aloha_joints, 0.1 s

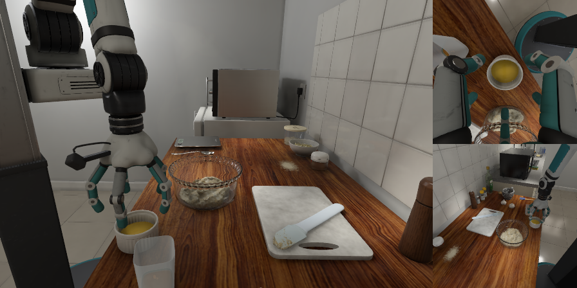R joints 90 36 125 0 18 -135, 60 -405 97, 0 0 -100, 71 71 0, 117, tips 0 -67 147, 63 -20 146, 39 54 147, -39 54 147, -63 -21 147. Torso joints 773. Camera -121 -827 358, 67 68 -30, 71 -70 1
[1.570, 0.636, 2.186, -0.001, 0.322, -2.355, 0.74, 0.000, -0.067, 0.147, 0.063, -0.020, 0.146, 0.039, 0.054, 0.147, -0.039, 0.054, 0.147, -0.063, -0.021, 0.147, 0.773]

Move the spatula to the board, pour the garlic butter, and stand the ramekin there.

[1.570, 0.665, 2.174, -0.002, 0.304, -2.355, 0.67, 0.000, -0.060, 0.147, 0.059, -0.019, 0.146, 0.037, 0.051, 0.147, -0.036, 0.050, 0.147, -0.058, -0.019, 0.147, 0.773]
